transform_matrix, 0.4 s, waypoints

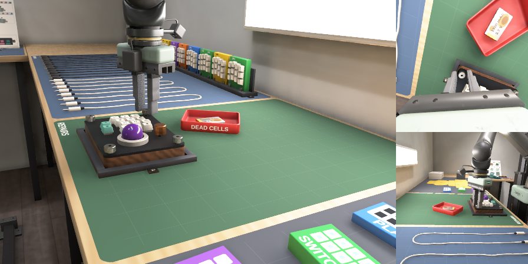R 333 -450 47, 0 0 -100, -88 -47 0, 24. Base. Camera -315 -247 235, 84 -42 -34, -43 -90 3
matrix: 0.471 -0.882 0.001 0.333 -0.882 -0.471 -0.005 -0.450 0.004 0.002 -1.000 0.047; gripper: 0.024
base: 0.000 0.000 0.000

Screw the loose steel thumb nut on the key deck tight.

matrix: 0.408 -0.913 -0.001 0.333 -0.913 -0.408 -0.005 -0.450 0.004 0.003 -1.000 0.047
